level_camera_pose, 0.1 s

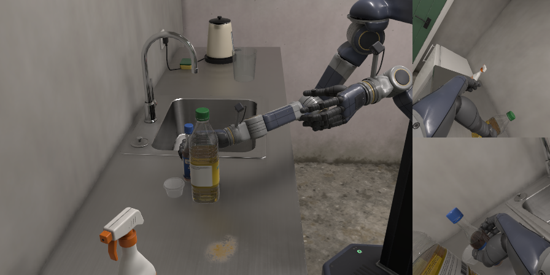R -72 644 1094, -54 26 -80, -84 -5 54, 38, tips 15 21 124, 22 73 125, 4 74 125, -12 73 122, -27 70 109. L 228 412 932, -95 18 24, 24 -1 97, 96, tips 15 12 123, 21 -106 124, 3 -107 126, -12 -107 122, -28 -104 102. Camera 729, -2 47 88, 100 4 0
R482661524446526420416495554038t500500500i500500500m500500500r500500500l500500500 L557603483405518524524499597096t500500500i500500500m500500500r500500500l500500500

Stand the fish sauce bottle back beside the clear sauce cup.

R482661524446526420416495554024t500507499i499496500m500498500r500499500 Li500500501
